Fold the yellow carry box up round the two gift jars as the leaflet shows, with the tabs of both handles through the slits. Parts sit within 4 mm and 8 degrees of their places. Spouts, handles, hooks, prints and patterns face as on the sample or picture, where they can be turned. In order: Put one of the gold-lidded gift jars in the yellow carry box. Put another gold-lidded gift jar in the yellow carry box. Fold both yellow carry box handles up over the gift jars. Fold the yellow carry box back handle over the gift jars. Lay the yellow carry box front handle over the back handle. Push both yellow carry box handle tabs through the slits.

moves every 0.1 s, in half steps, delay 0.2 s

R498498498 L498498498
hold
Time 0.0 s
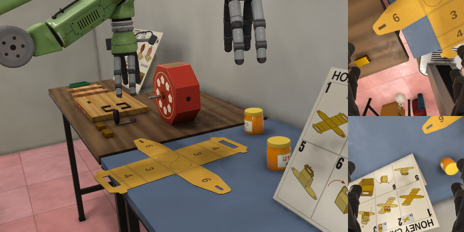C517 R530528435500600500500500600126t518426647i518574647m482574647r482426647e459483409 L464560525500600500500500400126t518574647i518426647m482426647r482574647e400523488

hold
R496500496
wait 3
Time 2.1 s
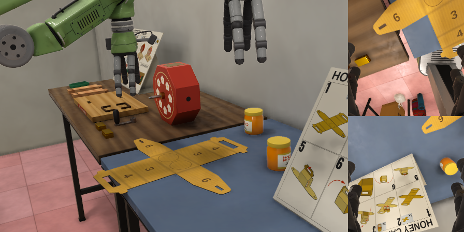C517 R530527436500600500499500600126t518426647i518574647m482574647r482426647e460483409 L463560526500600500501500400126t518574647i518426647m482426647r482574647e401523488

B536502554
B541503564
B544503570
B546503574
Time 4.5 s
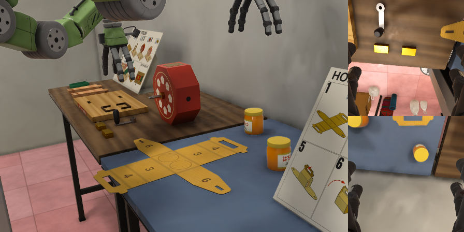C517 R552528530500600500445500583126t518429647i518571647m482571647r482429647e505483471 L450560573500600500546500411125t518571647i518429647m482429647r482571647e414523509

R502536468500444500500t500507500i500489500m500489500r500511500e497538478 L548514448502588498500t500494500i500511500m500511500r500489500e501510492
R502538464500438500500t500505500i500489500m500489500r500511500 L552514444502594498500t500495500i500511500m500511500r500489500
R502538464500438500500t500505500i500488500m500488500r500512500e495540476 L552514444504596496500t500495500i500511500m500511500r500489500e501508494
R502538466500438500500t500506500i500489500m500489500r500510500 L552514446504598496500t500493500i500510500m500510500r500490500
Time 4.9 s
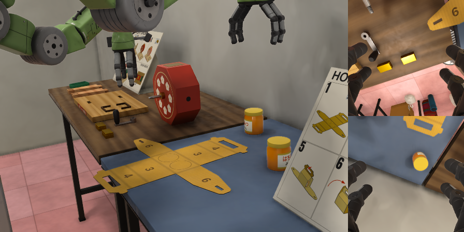C517 R553535524500600500419500559098t518442647i518556647m482556647r482444647e504489468 L459563564501600501492501400099t518559647i518444647m482444647r482556647e414526506

R502540466500436500500t500507500i500496500m500496500r500504500 L552516446504600498500t500492500i500504500m500504500r500496500
R498498500500500500500t500508500i500496500m500496500r500504500 L498498500500500500500t500492500i500504500m500504500r500496500
R498502498t500501500i500498500m500498500r500502500 L500502498t500498500i500501500m500501500r500499500
Rt500499500i500493500m500493500r500507500 Li500507500m500507500r500493500
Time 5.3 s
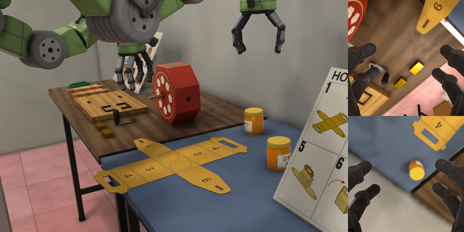C517 R554540520500600500407500537081t518449647i518546647m482546647r482454647e503494464 L465565558503600502454503411081t518550647i518454647m482454647r482546647e413528504

Rt500500501i500493500m500493500r500507500 Lt500501500i500508500m500508500r500492500
Rt500503500 Lt500498500
Rt500505499i500495499m500495499r500506499 Lt500495499i500506499m500506499r500494499
R499502494500494500500t500501500i500505500m500505500r500495500 L505500495500510500500t500498500i500495500m500495500r500505500
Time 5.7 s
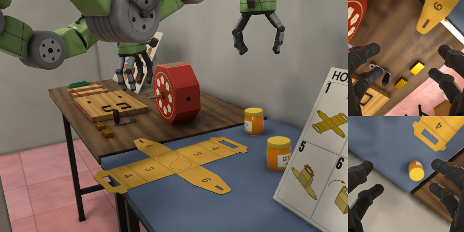C517 R553540520500600500407500536073t518451647i518540647m482540647r482460647e503494464 L466565558503600501454503411073t518549647i518460647m482460647r482540647e413528504

R499508490500486500500t500502500i500503500m500503500r500497500 L515502490502524500500t500498500i500497500m500497500r500503500
R500518484500472500500t500502500i500506500m500506500r500494500 L532506484502548500500t500498500i500494500m500494500r500506500
R501524476500460500500r500497500 L548510476504568498500t500498500
R502532470500450500500e496532480 L561514471504586498500e521510510
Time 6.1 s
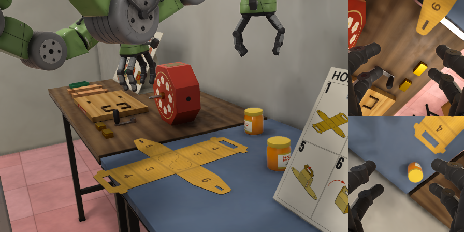C517 R553541519500600500404500529071t518454647i518541647m482541647r482459647e503495463 L468566556503600502443503418071t518546647i518459647m482459647r482541647e414529504

R502534468502444500500 L567516468506596499500e523502509
R502536468500442500500 L569514468506600499500i500499500m500499500r500501500
R502536468500442500500 L567514468506600497500
R500536468500440500500 L567516468508600497500
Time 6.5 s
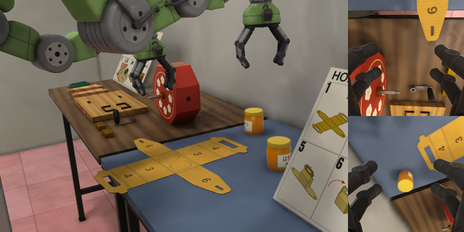C517 R554549514500600500400500491072t518456646i518543646m482543646r482457647e502501459 L482569551505600502405505470071t518544647i518457646m482457646r482543646e418531506

R500536468500440500500 L569516468508600497500
R502536468500440500500e496528480 L569516470508600499500e525510505
R502538466500440500500 L569516474510602499500
R502538468500442500500 L571514484510600499500
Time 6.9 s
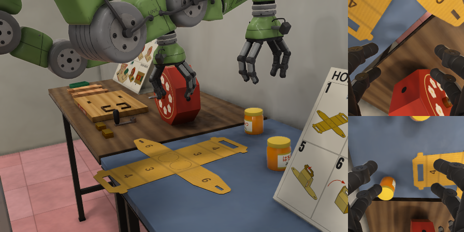C517 R555557507500600500414500449072t518456646i518543646m482543646r482457647e500505454 L497573544508600503410506543072t518544647i518456646m482456646r482544646e426535508

R500536470500442500500 L570514494510598499500
R502536470500442500500 L571514504510598499500
R500536468500440500500 L574514509512600499500
R502536468500440498500 L574514511514602498500
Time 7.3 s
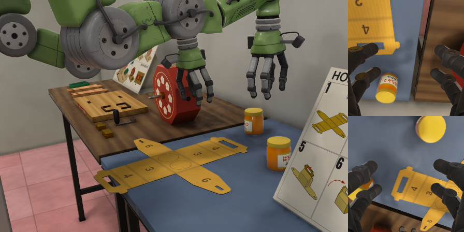C517 R556565500500600500444500417072t518456646i518543646m482543646r482457647e498510450 L512577541510599503463500593072t518544647i518456646m482456646r482544646e436537510

R502536468500442498500 L572514514514602500500
R500536468500440500500 L572514514514600500500
R500536468500440500500 L572514512514598498500
R502536468500442500500 L572514512514598498500
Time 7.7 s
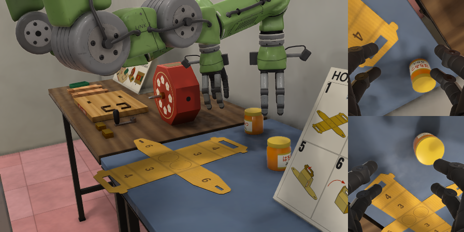C517 R556573494500600500485500401072t518456646i518543646m482543646r482457647e496513445 L529580544511599504537492593072t518544647i518456646m482456646r482544646e450536514

R500536470500442500500 L572514514516598498500
R501534472500446500500 L568512512516592500500
R501530474500450500500 L560512511516584500500
R499522478500462500500 L545508509512564499500
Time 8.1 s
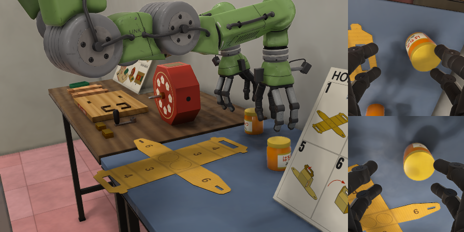C517 R557581487500600500529500404072t518456646i518543646m482543646r482457647e495516441 L545584546514599505589485543072t518544647i518456646m482456646r482544646e462531517

R498514486500474498500 L529504507508542497500
R497506492 L513500505504522498500
R496500496500496500500 L500500502
R498498500
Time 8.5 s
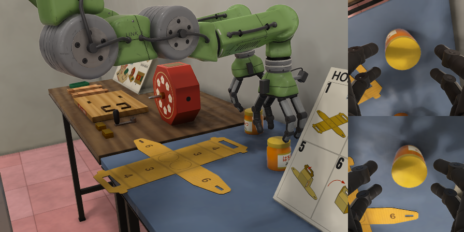C517 R557586483500600500552500415072t518456646i518543646m482543646r482457647e494517439 L555585548516599505599484502072t518544647i518456646m482456646r482544646e471525519

hold
L498498500500500500500
Re502510502 Le502508500
hold
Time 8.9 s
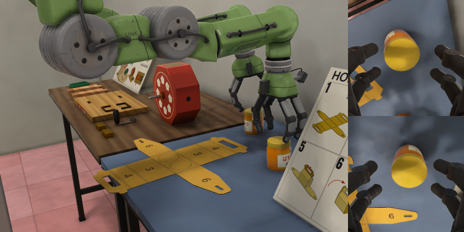C517 R557586484500600500553500415072t518456646i518543646m482543646r482457647e494517439 L555585548516599505599484501072t518544647i518456646m482456646r482544646e471524520

hold
R498512498t500504494i500496494m500496494r500504494 L496512498t500496494i500504494m500504494r500496494
R500526496500502500500t500503500i500496500m500496500r500504500 L496528500t500497500i500504500m500504500r500496500
R502540496500504500500t500508499i500489499m500489499r500511499 L498542500t500493499i500510499m500510499r500490499
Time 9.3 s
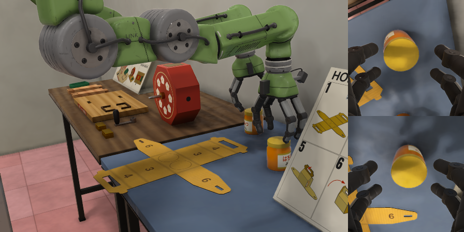C517 R557586483500600500553500415071t518456646i518543646m482543646r482457647e494519439 L555585548516598505599484501072t518544647i518456646m482456646r482544646e471525520

R504548496t500503496i500497495m500497495r500502495 L500550502t500497496i500503495m500503495r500497495
R502548496500502500500t500502493r500501493 L498550500502498500500t500498493
R500538498t500501492i500500491m500500491r500500491 L498540500t500498492i500501491m500501491r500499491
R498528498t500508490i500494490m500494490r500506490 L496528498t500492490i500506490m500506490r500494490
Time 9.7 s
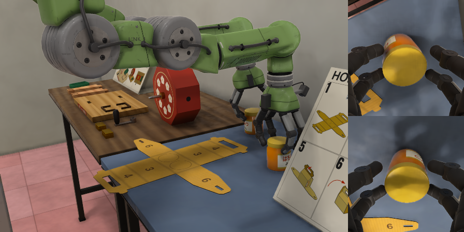C517 R558596483499600500551500414056t518463642i518535642m482535642r482465642e495522439 L555596549516599505599484501057t518537642i518465642m482465642r482535642e472525520

R496520498t500509492i500490492m500490492r500510492 L496520498500500498500t500491492i500510492m500510492r500490492
R498510498i500490496m500490496r500511496 Li500510495m500510495r500490495
R498502500t500504499i500494499m500503501r500497501 Lt500497499i500504499m500496501r500503500
Rt500501503i500498499m500497499r500500499 L496500498t500501505i500502498m500503498r500497498
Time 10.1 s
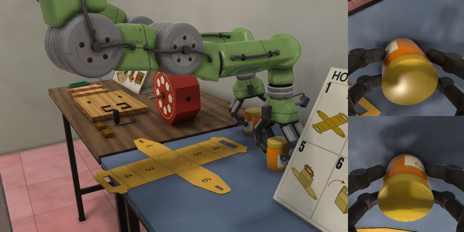C517 R558602482499600500551500414042t518471631i518529631m482530632r482469632e496525439 L555602549516599506599484501044t518530632i518471631m482470632r482530632e473524520

Rt500497506i500494497m500491496r500506497 Lt500499505i500507497m500508496r500491496
Rt500501505i500489495m500485494r500513495 Lt500495503i500510495m500514494r500486494
Rt500504502i500488495m500486494r500514495 Lm500512495r500487495
Rt500506499i500490496m500488496 Li500510496
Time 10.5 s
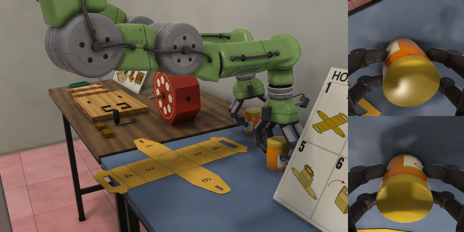C517 R558602483499600500551500414041t518469635i518526630m482528631r482468631e496525439 L555602549516599506599484501043t518531636i518472630m482471631r482531631e473524520

R496496498 L496494498
R494484501 L494482497
R490468501t500506498 L491468495m500511496
R488460501 L489458495
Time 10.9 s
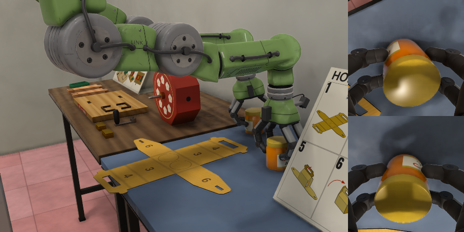C517 R558602482499600500551501414039t519470637i518525630m482528631r482468631e495525439 L555602549516599506599484501042t518530637i518472630m482471631r482530630e472525520

R488462499 L487462495
R492474499r500515496 L491474495r500488496
Rt500506497m500489496
Ri500490497
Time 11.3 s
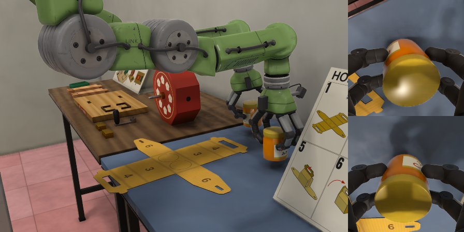C517 R556595483500600500551500414039t519470637i518525630m482528631r482468631e493523438 L553595548517598506599483501042t518530637i518472630m482471631r482530630e469528519

Lt500495498
L498496500
hold
R496494498r500514496 L496494498
